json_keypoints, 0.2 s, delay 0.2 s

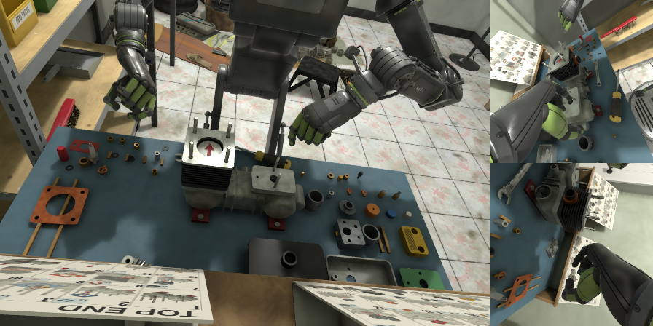R 377 -342 182, 73 -42 -53, 51 86 2, 14, tips 17 26 105, 17 67 106, 6 43 74, -10 40 65, -21 39 59. L 370 73 182, 0 0 -100, -31 95 0, 39, tips 15 -10 124, 15 -84 125, 7 -43 74, -10 -40 66, -21 -39 60. Base. Camera 892 -154 662, -66 13 -74, -1 98 18
{"right": {"points": [289.2, -291.6, 245.7, 368.5, -356.6, 181.2, 385.7, -327.6, 181.9], "thumb": [16.7, 26.5, 105.5], "index": [17.4, 67.2, 106.2], "middle": [6.2, 43.2, 73.5], "ring": [-9.6, 40.0, 65.5], "little": [-21.2, 39.3, 59.1]}, "left": {"points": [370.2, 72.8, 302.1, 360.5, 101.0, 182.2, 379.0, 44.7, 182.1], "thumb": [14.8, -9.6, 124.1], "index": [15.1, -84.3, 125.2], "middle": [6.6, -43.4, 74.4], "ring": [-9.8, -40.2, 66.0], "little": [-21.3, -39.3, 59.7]}, "base": [0.0, 0.0, 0.000]}

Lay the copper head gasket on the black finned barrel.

{"right": {"points": [372.2, -362.4, 266.4, 416.8, -423.0, 171.3, 443.7, -400.0, 175.9], "thumb": [17.2, 24.3, 106.8], "index": [17.2, 69.5, 107.9], "middle": [6.2, 43.4, 74.9], "ring": [-10.1, 40.1, 66.3], "little": [-20.8, 39.1, 59.9]}, "left": {"points": [371.0, 72.3, 301.9, 361.2, 100.7, 182.0, 379.7, 44.4, 181.8], "thumb": [14.8, -8.8, 124.8], "index": [15.2, -84.5, 125.2], "middle": [6.6, -43.3, 73.6], "ring": [-9.9, -40.1, 65.2], "little": [-21.1, -39.3, 59.8]}, "base": [-0.1, 0.1, 0.000]}
